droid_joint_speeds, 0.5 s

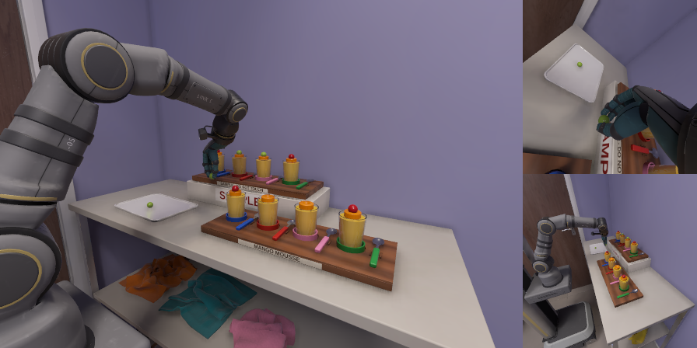R joints 11 20 11 83 34 66 -79, 522 85 132, 1 0 -100, 39 92 1, 12, tips 13 26 104, 20 50 105, 5 50 105. Torso joints 440. Base. Camera -1 -400 283, 84 50 -21, 52 -86 0

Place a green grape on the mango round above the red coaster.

[0.40, 0.04, -0.18, -0.20, 0.06, 0.37, -0.24, 1.00, 0.000, 0.000, 0.000, 0.000, 0.000, 0.000, 0.000, 0.000, 0.000, 0.000, 0.000, 0.000, 0.000]
